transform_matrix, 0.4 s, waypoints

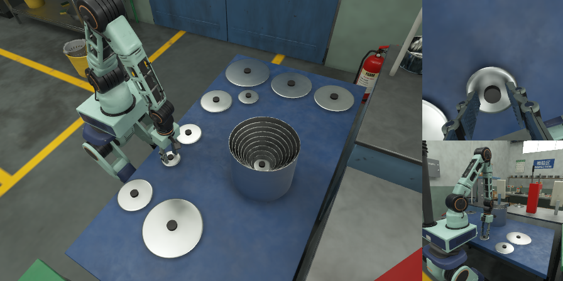R 281 -31 33, -13 2 -99, -13 -99 0, 45. Base. Camera 866 -507 971, -39 51 -77, 85 51 -9
matrix: 0.982 -0.132 -0.133 0.281 -0.131 -0.991 0.016 -0.031 -0.134 0.002 -0.991 0.033; gripper: 0.045
base: 0.000 0.000 0.000

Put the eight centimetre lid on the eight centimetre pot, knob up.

matrix: 0.983 -0.133 -0.130 0.281 -0.132 -0.991 0.015 -0.031 -0.131 0.003 -0.991 0.033; gripper: 0.016
